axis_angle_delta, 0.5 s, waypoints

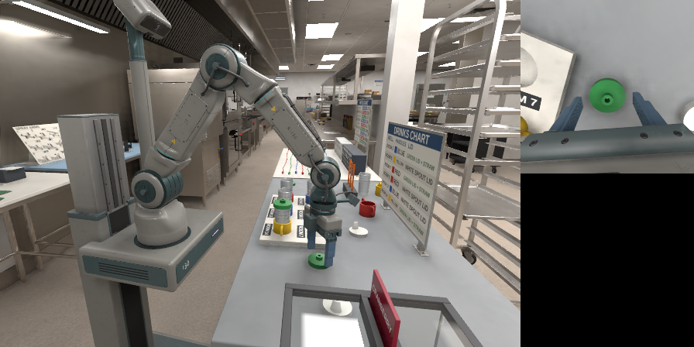R 529 14 31, -1 1 -100, 55 -83 -1, 77. Base. Camera 537 -639 422, -25 93 -26, 97 25 0

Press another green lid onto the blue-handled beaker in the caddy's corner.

position: 0.0 0.0 -1.8; rotation: 0.16 -0.99 -0.04 0.5
